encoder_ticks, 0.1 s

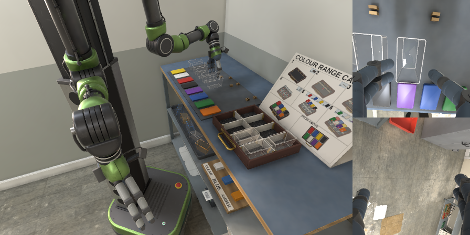R joints 47 -23 126 -2 -109 -13, 294 -426 174, 46 -31 -83, 69 -46 56, 126, tips 0 -75 146, 12 74 147, -12 74 147. L joints 60 -1 94 39 -108 75, 312 491 104, 0 -1 -100, 60 -80 0, 53, tips 0 35 145, 12 -34 147, -12 -35 147. Torso joints 816. Base. Camera 513 -628 643, -31 73 -60, 94 33 -9
2579,1789,3481,2031,806,1901,126,0,-75,146,12,74,147,-12,74,147,2731,2041,3122,2487,824,2897,53,0,35,145,12,-34,147,-12,-35,147,816,0,0,2048

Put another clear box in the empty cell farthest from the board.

2578,1789,3481,2030,806,1902,126,0,-75,146,12,74,147,-12,74,147,2731,2042,3120,2485,825,2896,53,0,36,145,12,-35,147,-12,-36,147,816,0,0,2048
